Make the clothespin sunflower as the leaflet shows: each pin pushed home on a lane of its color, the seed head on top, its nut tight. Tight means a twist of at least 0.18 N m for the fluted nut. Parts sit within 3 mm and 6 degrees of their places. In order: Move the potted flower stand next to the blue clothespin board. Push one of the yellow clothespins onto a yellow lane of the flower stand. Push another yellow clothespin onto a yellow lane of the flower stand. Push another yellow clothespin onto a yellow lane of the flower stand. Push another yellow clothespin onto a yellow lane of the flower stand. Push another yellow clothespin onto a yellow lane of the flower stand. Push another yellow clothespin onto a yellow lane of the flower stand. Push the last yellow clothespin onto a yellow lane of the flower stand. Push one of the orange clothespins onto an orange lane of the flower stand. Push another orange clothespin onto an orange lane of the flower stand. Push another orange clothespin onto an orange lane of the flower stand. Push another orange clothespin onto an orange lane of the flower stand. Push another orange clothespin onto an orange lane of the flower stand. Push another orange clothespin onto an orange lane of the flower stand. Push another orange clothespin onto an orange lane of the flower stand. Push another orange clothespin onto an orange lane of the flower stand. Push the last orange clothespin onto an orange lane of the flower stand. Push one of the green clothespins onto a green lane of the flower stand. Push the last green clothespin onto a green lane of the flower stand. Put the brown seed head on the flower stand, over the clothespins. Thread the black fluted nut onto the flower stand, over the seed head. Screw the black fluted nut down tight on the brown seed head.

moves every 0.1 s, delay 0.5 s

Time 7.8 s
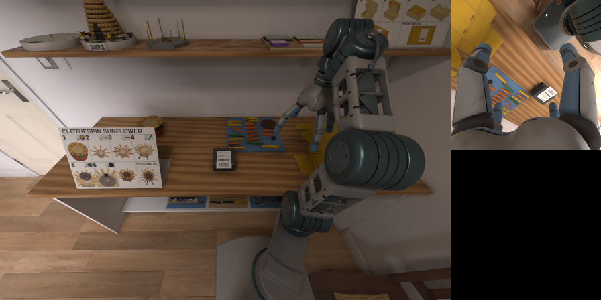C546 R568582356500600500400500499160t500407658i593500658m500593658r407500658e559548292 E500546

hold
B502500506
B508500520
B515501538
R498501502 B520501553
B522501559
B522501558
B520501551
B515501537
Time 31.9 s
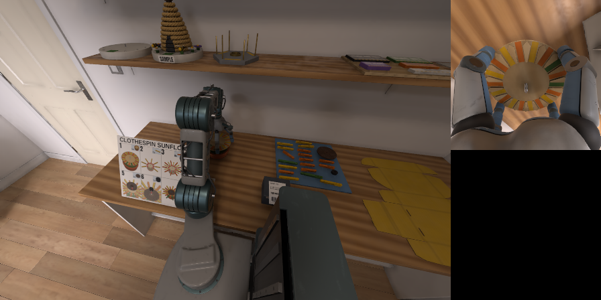C544 R489639414500600500400500494153t500414658i588500658m500585658r415500658e478556346 E422544

R546500470i463501505m498464504r536501504
R541504473i464501505m498464504r536501504
R534507477t499523504i464501505m497464504r536501504
R521509486t499523504i464501504m497464503r536501503
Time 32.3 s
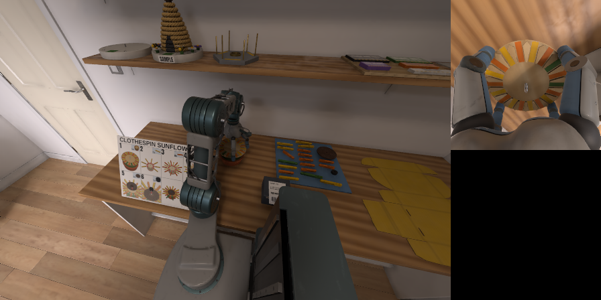C544 R510639401500600500400500494153t500414658i588500658m500585658r415500659e485553337 E422544

R510508493t499523504i464501504m497464503r536501503
R503503498t499523504i463501504m497464503r536501503
R501499498t499523504i463501505m497464504r536501504
Rt499523504i464501505m497464504r535501504
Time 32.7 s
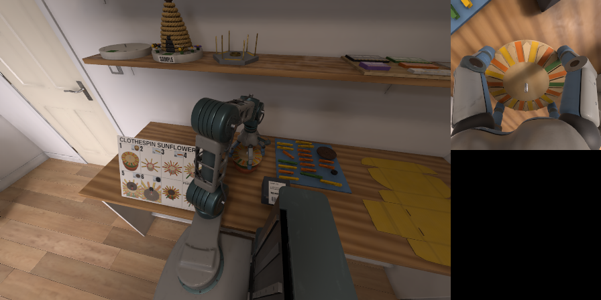C544 R529642389500600500400500494153t500414658i587500658m500585658r415500659e493551332 E422544

Rt499523504i464501505m497464504r535501504
R500502499t499517504i473501505m497473504r526501504
Rt500506501i491500502m499491502r509500502
R500500499t500499500i501500500m500501500r499500500
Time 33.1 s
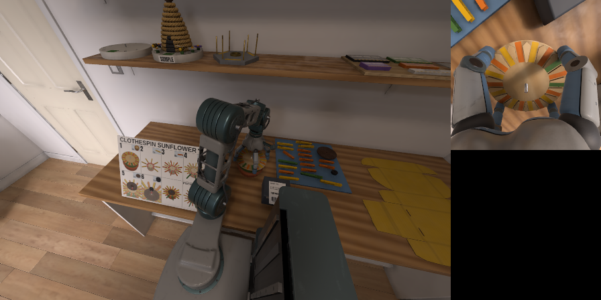C544 R533645387500600500400500494153t500414658i587500658m500586658r415500658e496552331 E422544

R500494499t500497500i503500500m500503500r497500500
R500487499t500496501i503500501m500504501r496500501
R500479499
R500474500t500497500i502500500m500503500r497500500
R500476500r498500499
R500483500i501500499m500502499r498500499
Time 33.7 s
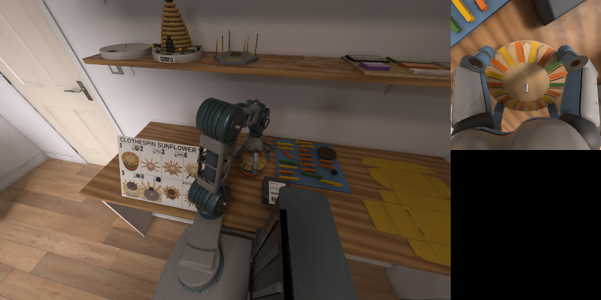C544 R533645387500600500400500494155t500413658i589500658m500587658r414500658e496552332 E422544

R500491500t500499499i501500499r498500499
hold
hold
hold
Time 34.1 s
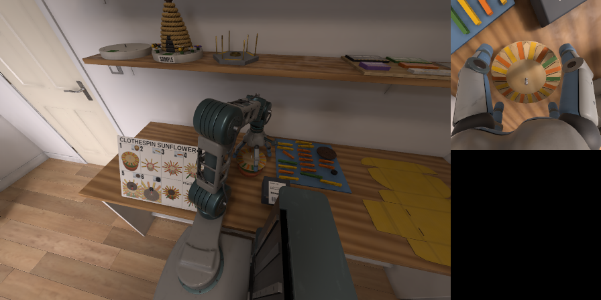C544 R533637386500600500400500494160t500408658i592500658m500591658r409500659e494551329 E422544

R500499500t500506500i494500500m500494500r505500500
Rt500512500i488500500m500488500r512500500
R500499500t500512500i488500500
Rt500511500i489500500m500489500r511500500
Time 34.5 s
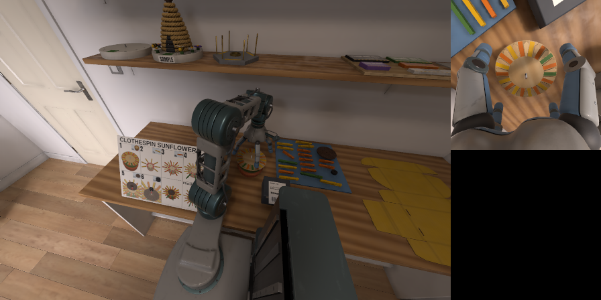C544 R533632386500600500400500494160t500407657i593500657m500593658r407500658e494551328 E422544

Rt500512500i489500500m500489500r510500500
Rt500512500i489500500m500489500r511500500
Rt500511500i489500500m500489500r510500500
Rt500511500i489500500m500489500r510500500
Rt500512500i489500500m500489500r510500500 B494500502
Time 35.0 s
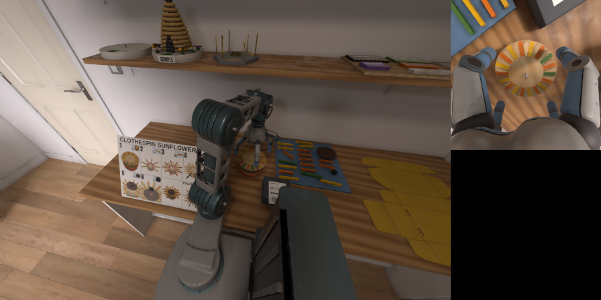C544 R533632386500600500400500494147t500418658i583500658m500584658r417500658e494551328 E422544

Rt500512500i489500500m500489500r510500500 B481500505
Rt500512500i489500500m500489500r510500500 B465500510
Rt500512500i489500500m500489500r511500500 B454499513
Rt500512500i488500500m500488500r511500500 B451499515
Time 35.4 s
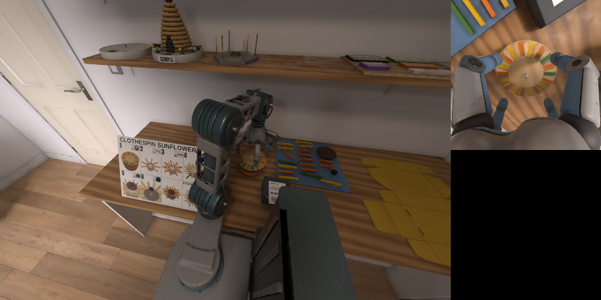C544 R533632386500600500400500494121t500431658i571500658m500571658r428500658e494551328 E422544

Rt500512500i488500500m500488500r512500500 B454499513
Rt500513500i488500500m500488500r512500500 B464500509
Rt500513500i487500500m500487500r513500500 B478500505
Rt500513499i487500499m500487499r513500499 B490500502
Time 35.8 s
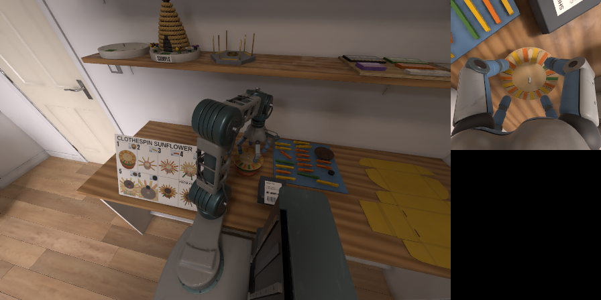C544 R534632386500600500400500494094t500446658i559500658m500559658r440500658e494551328 E422544

Rt500511499i487500499m500487499r514500499 B489500500
Rt500505500i487500500m500487500r513500500 B478500497
Rt500504500i490500500m500489500r512500500 B465500495
Rt500504499i494500498m500494498r506500498 B454500494
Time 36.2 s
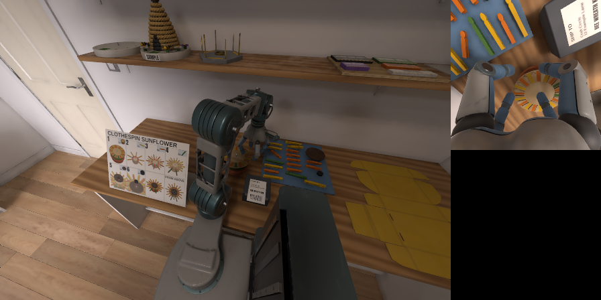C544 R533632386500600500400500494066t500461658i545500658m500546658r453500658e493551328 E422544

R500500500t500502500i497500500m500496500r504500500 B446500493
Rt500504498i493500497m500492497r508500497 B441500492
Rt500509496i484500493m500484493r517500493 B439501491
Rt500501500i499500500m500498500r502500500 B440501492
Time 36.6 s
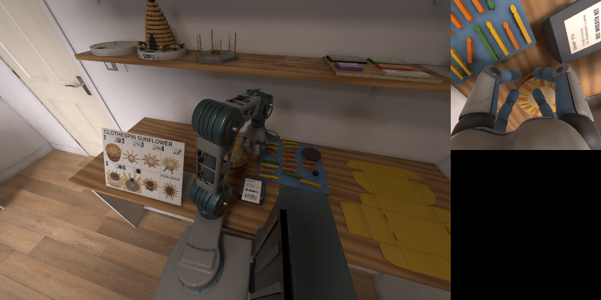C544 R534632386500600500400500494037t500475657i530500657m500531657r468500658e495551328 E422544

Rt500504499i495500498m500495498r505500498 B443500494
Rt500494503i509500504m500509504r492500504 B449500496
Rt500495502i506500503m500507503r494500503 B458500495
B469500496
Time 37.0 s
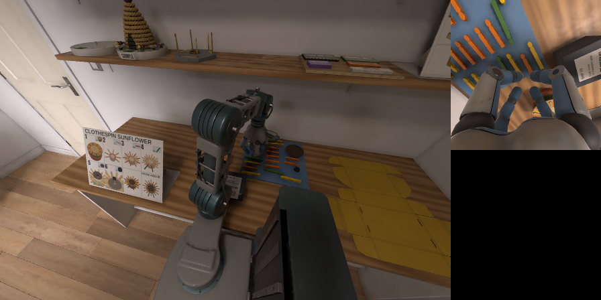C544 R533632386500600500400500494027t500478657i523500657m500523657r476500657e494551328 E422544

B481500498
hold
hold
hold
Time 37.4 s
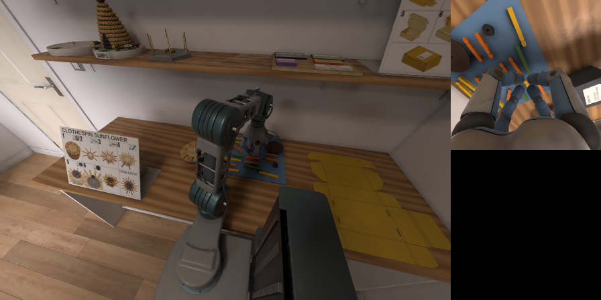C544 R533632386500600500400500494016t500482655i517500654m500517654r483500655e494551328 E422544

hold
R492503499500499500500
R481508499500497500500
R467515498500489500500
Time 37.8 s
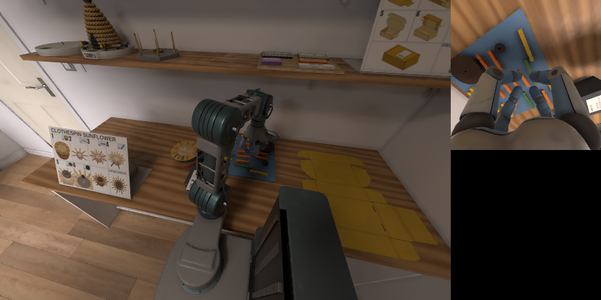C544 R533632386500600500400500494027t500477657i523500657m500523657r477500657e493551328 E422544

R456520497500481500500
R446524496500475500500
R443527496500472500500
R448527496500475500500
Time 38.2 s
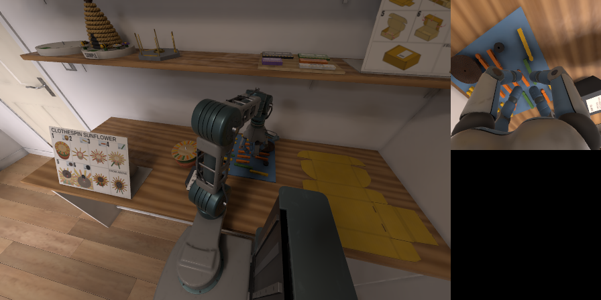C544 R532632386500600500400500493027t500477657i523500657m500523657r477500657e493550328 E422544

R457524497500480500500
R473521497500488501500
R487519499
R496511500
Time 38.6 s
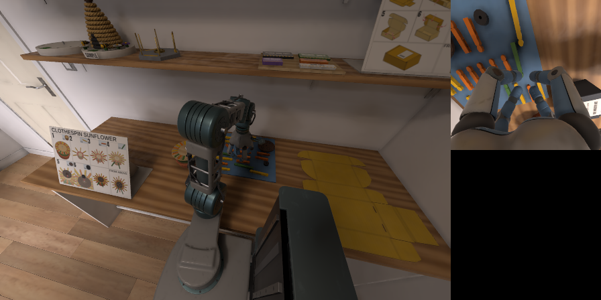C544 R511642385500600500407500464028t500476657i523500657m500523657r477500657e483549324 E422544

hold
hold
hold
R500500500
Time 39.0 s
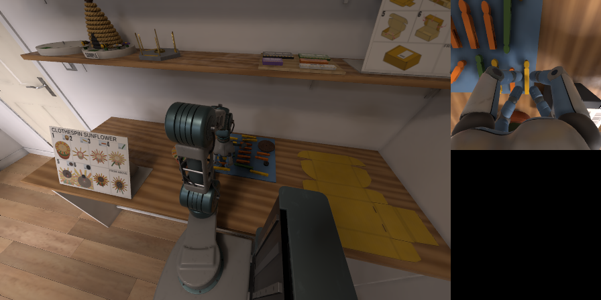C544 R496651384500600499419500442028t500476657i523500657m500523657r477500657e480549324 E422544

hold
R500504500t500505500i496500500m500495500r505500500
R500511500501499499500
R501512500t500505500i496500500r505500500
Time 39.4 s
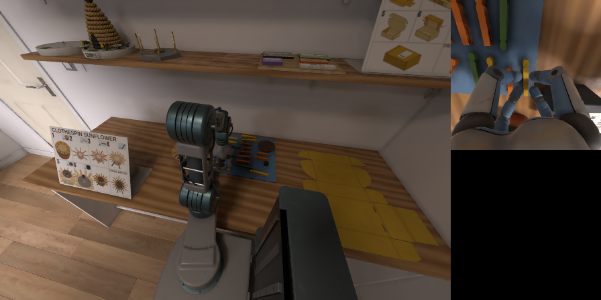C544 R495654384500600500419500442028t500476657i523500657m500523657r477500657e480550326 E422544

R500508500t500505500i496500500m500495500r505500500
R500503500t500505500i496500500m500495500r505500500
Rt500505500i496500500m500495500r505500500
Rt500505500i496500500m500495500r505500500
Rt500505500i496500500m500495500r505500500
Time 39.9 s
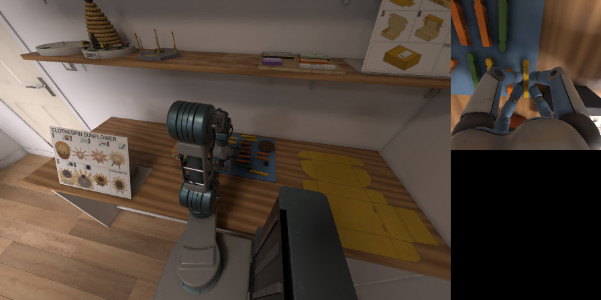C544 R495656384500600500419500441021t500480657i521500657m500520657r480500658e480550327 E422544

Rt500505500i495500500m500499500r505500500
Rt500503498i497500498m500495497r505500497
Rt500507495i490500494m500488493r511500493
Rt500511493i483500490m500482490r518500489
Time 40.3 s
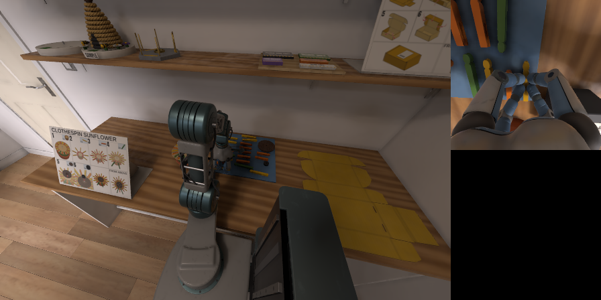C544 R495658384500600500419501441010t500486657i516500657m500515657r485500658e480550328 E422544

Rt500513492i482500489m500480488r519500488
Rt500513493m500480489
hold
R500495500
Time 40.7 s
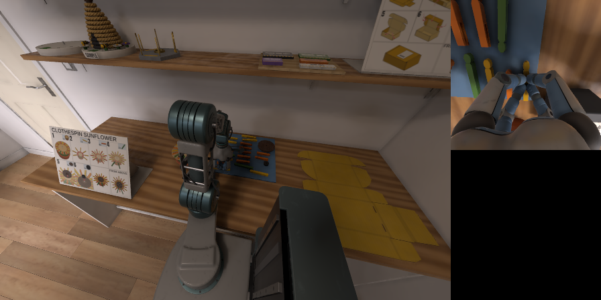C544 R495658384501600501419501441008t500488659i515500658m500514658r487500659e480550328 E422544

R500484500
R493471497500508500500
R481460494500520500500
R467460490500531500500
R454468485499537500500
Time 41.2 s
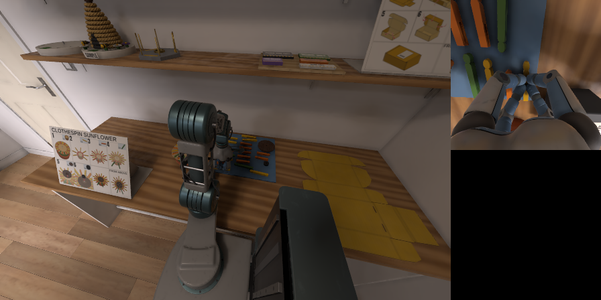C544 R495658384500600500419501441008t500487658i515500657m500514658r487500658e480550328 E422544

R449480483499537501500
R452490485499532501500
R465500488499522500500
R480509493499510500500
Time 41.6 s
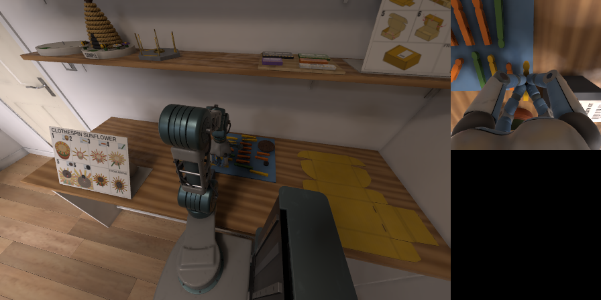C544 R491647383500600501412501453007t500487658i515500657m500514658r487500658e476549319 E422544

R491511497
R497507499
hold
hold
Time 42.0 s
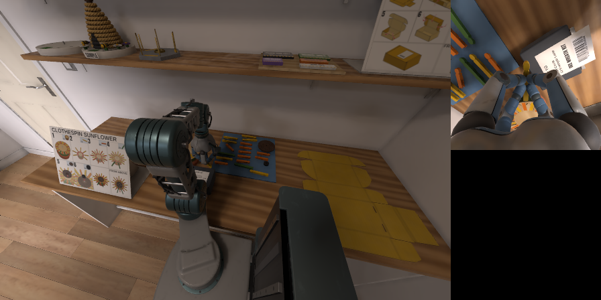C544 R472637377500600501400500503007t500487658i515500657m500514658r487500658e465550308 E422544

hold
hold
hold
hold
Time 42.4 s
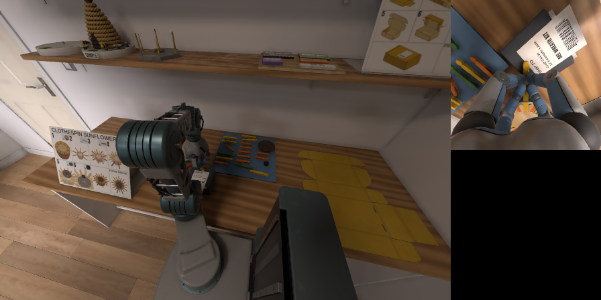C544 R466641374501600500401501512007t500487658i515500657m500514658r487500658e462550307 E422544

hold
R500499502501501501500t500510494i485500492m500484491r516500491
R498499504501501502500t500509495i487500493m500486492r513500492
R497499506t500508496i489500494m500488494r512500494
R495500507t500507497i490500495m500489495r510500495
R493501508t500506497i491500496m500490495
R492500509i492500496m500491495r509500495
R492499510
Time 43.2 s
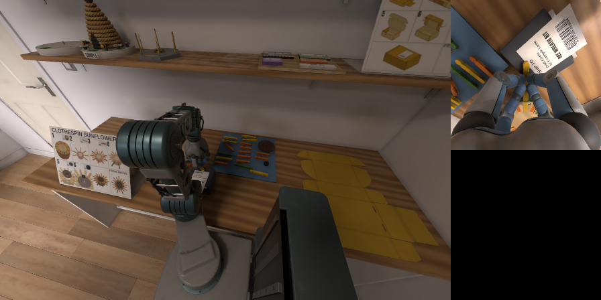C544 R466640375500600500401500512007t500487658i515500657m500514658r487500658e463550307 E422544

R492500511t500505498i493500497m500492496r508500496
R493500510
R494499508
R496499505r507500496
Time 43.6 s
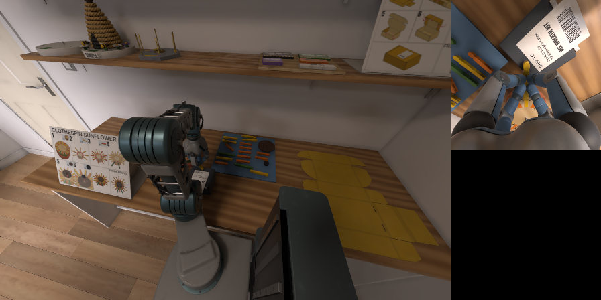C544 R464640378499600501401499512008t500487658i515500658m500514658r487500658e462549310 E422544

R498499503
hold
R499500501i494500497
hold
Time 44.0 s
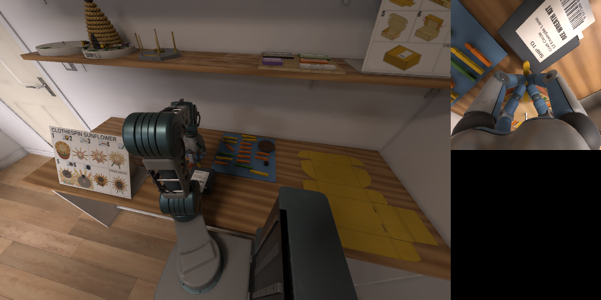C544 R461640382499600500401499512008t500487658i515500658m500514658r487500658e462549314 E422544

hold
hold
R500499500t500504498m500493497r506500497
R500497501t500500499i499500498m500498498r501500498
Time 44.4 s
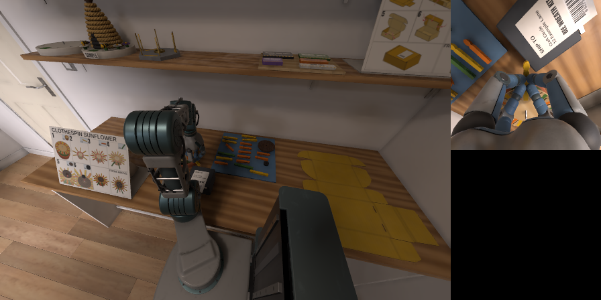C544 R459640383499600500401499512008t500487658i515500658m500514658r487500658e462549316 E422544

R502490501t500493499i505500499m500505499r494500499
R505484502500499500500t500489500i508500500m500509499r490500500
R517490507500494500500i509500501
R529502515500488500500
R541512521499479500500
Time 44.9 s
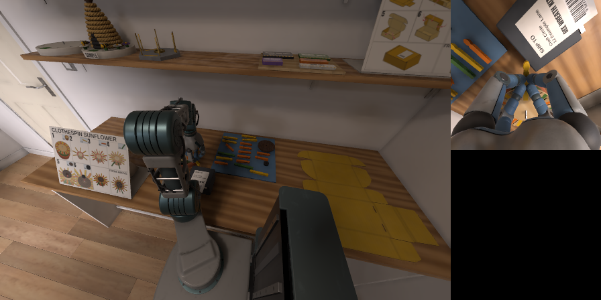C544 R459640383499600501401499512008t500487658i515500658m500514658r487500658e462549316 E422544

R549518523500473500500i501500500
R553521525501470499500
R552521525501470499500
R545521522500475499500
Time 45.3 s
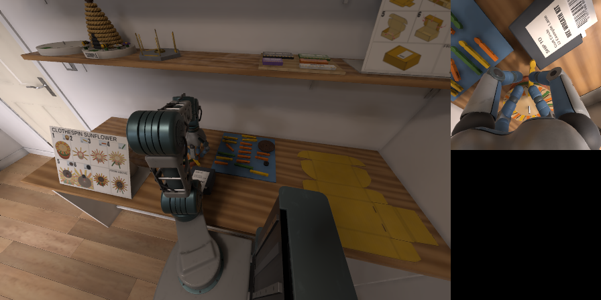C544 R465636386499600501400499506025t500477658i522500657m500522657r478500657e463549316 E422544

R537521518501481499500
R523519511501489500500
R511516506
R503510503
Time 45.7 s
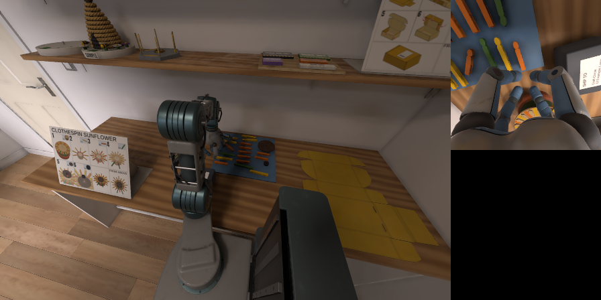C544 R485644396499600500406499466028t500476658i524500657m500523657r477500657e473550329 E422544

hold
R500500499
hold
hold
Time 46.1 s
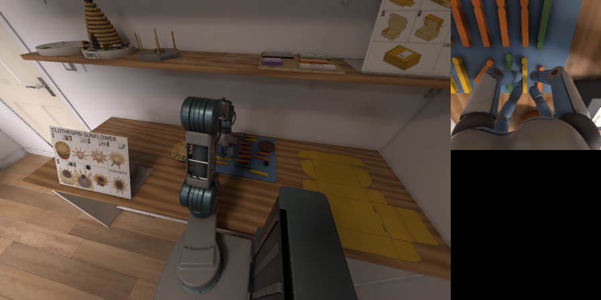C544 R499653403499600499417499445028t500476658i524500657m500523657r477500657e483553340 E422544

hold
R500507500500499499500t500506500i495500500m500496500r505500500
R500513500
R500511500t500506500i495500500r505500500
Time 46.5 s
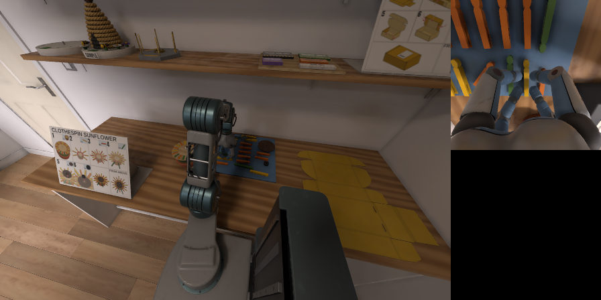C544 R499654403499600500416499445028t500476658i524500657m500523657r477500657e484554342 E422544

R500505500t500506500i495500500m500496501r505500500
Rt500506500i495500500m500496501r505500500
Rt500506500i495500500m500495500r505500500
Rt500506500i495500500m500494500r505500500
Rt500506500i495500500m500494500r505500500
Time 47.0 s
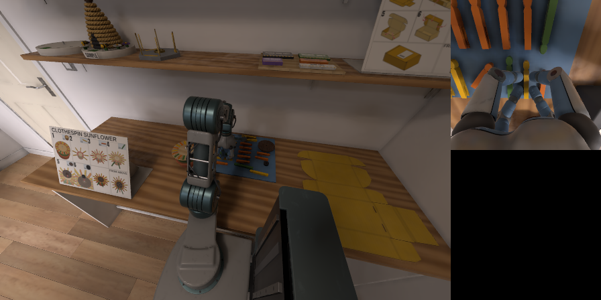C544 R499657403500600500417500444021t500480658i521500657m500521657r480500657e484555343 E422544

Rt500501499i499500500m500499500r505500500
Ri499500499r506500500
Rt500505498i495500498m500495498r503500499
Rt500510496i488500494m500488494r509500494
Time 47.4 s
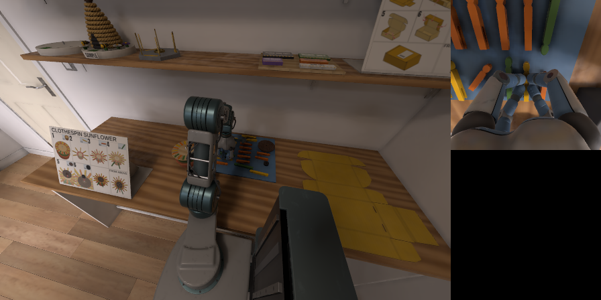C544 R499658403500600500417500444010t500487658i516500658m500517658r485500658e484555344 E422544

Rt500514494i482500491m500481491r516500490
Rt500517491i478500487m500477487r520500487
Rr520500488
hold
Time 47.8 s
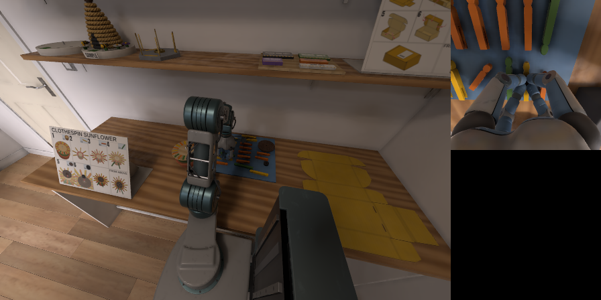C544 R499658403500600500417500444008t500488659i515500659m500515659r488500659e484555344 E422544

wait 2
R499490500
R497479502500498500500
R487472510500488500500
R476470519500476500500
R465471527500467500500
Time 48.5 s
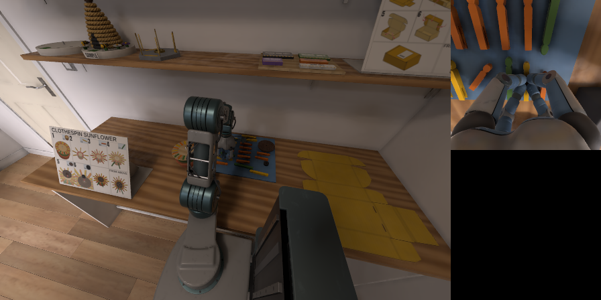C544 R499658403500600500417500444007t500489659i515500659m500515659r488500658e484555344 E422544

R460474531500464500500
R462479529500468500500
R469486524500475500500
R481498515500486500500
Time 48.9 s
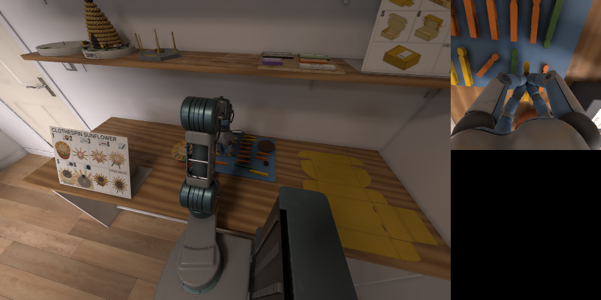C544 R496649406500600500424500435007t500489659i515500659m500515659r488500658e483554342 E422544

R490508508500495501500
R496508504
hold
hold
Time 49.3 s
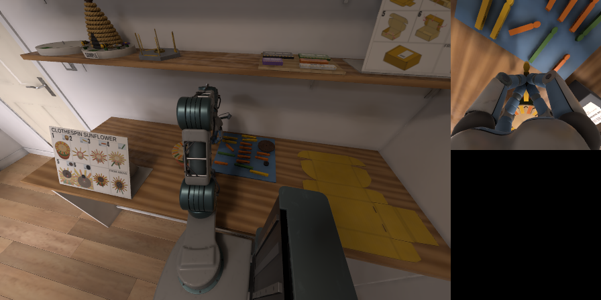C544 R480638418501600500463501407007t500489659i515500659m500515659r488500658e478556347 E422544

hold
R498499498t500514492i481500490m500481490r517500490
R497499497501500500500t500513494i483500492m500483492r514500492
R494499496t500512494i485500492m500485492r512500493
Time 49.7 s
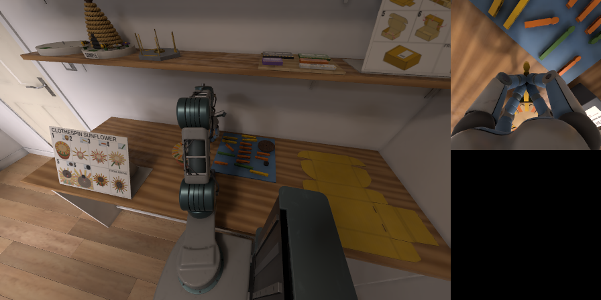C544 R476640422500600500471500404007t500489659i515500659m500515659r488500658e476558351 E422544

R493500496t500511495i486500493m500486493r511500494
R491500495t500510495i487500494m500487494r510500495
R489500494i488500494m500488494
R488499493t500509495i489500494m500489494r509500495
R486499493
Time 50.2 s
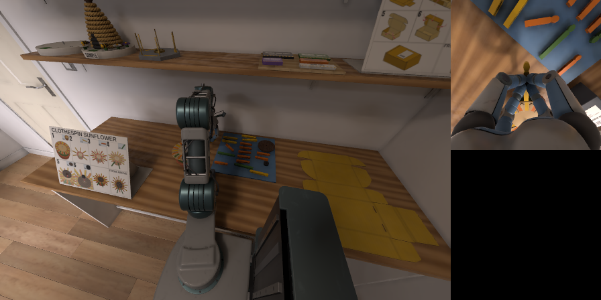C544 R475640421500600501471501404007t500489659i515500659m500515659r488500658e476558350 E422544

R489499494t500509496i489500495m500489495
R491500495r508500496
R494500497i490500495m500490495
R497499498
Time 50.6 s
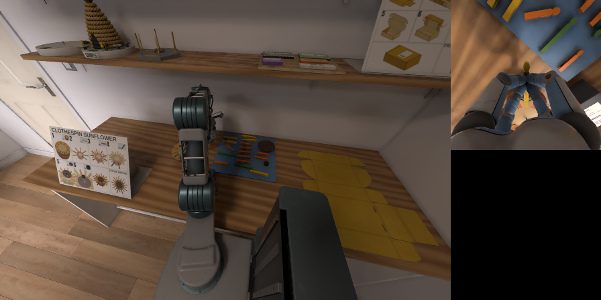C544 R472640419500600501471501404007t500489659i515500659m500515659r488500658e474557348 E422544

hold
R499500500
hold
hold
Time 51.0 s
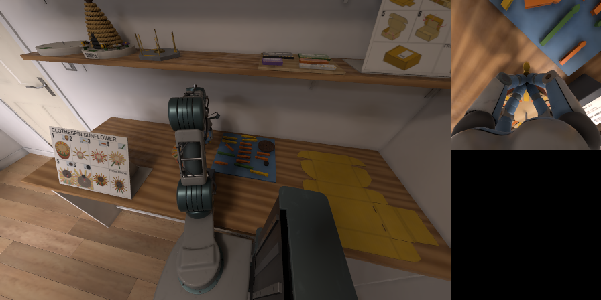C544 R467640416500600501471501404007t500489659i515500659m500515659r488500658e472556346 E422544

R500499500t500508496
R500497500t500503497i494500496m500495496r503500497
R503489502t500495498i502500498m500503498r495500499
R508483505500502500500t500488499i508500499m500508499r489500499
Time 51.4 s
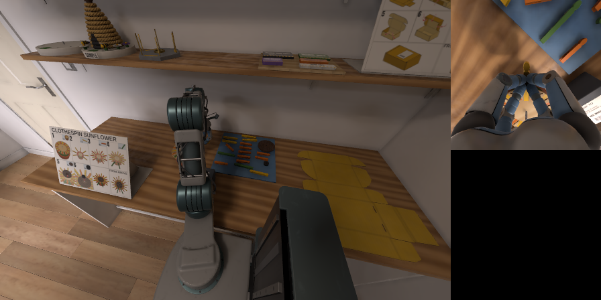C544 R466640416500600501471501404007t500489659i515500659m500515659r488500658e472556346 E422544

R524489513500509500500t500488499m500510500
R538500523499518500500t500492500
R549511530499526500500
R553518532500530500500
R553523532500532500500
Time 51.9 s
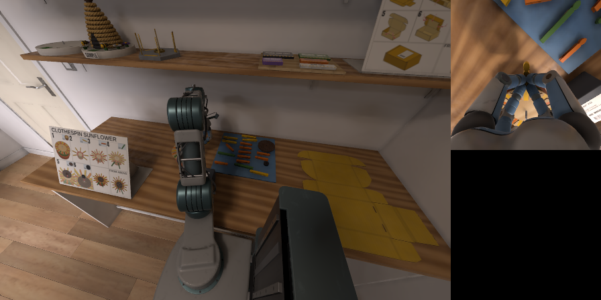C544 R466638416500600501471501404007t500488658i514500658m500514657r487500657e472555346 E422544

R550525530500531500500
R542524526501524499500
R533520520501517499500
R519519513501509500500
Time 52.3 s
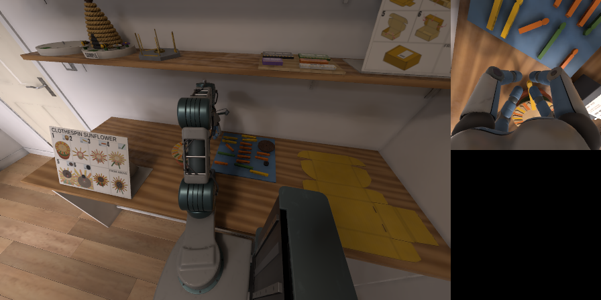C544 R481637425500600500449500414027t500477657i523500658m500523657r477500657e478560354 E422544

R509519507501503500500
R502512502
hold
hold
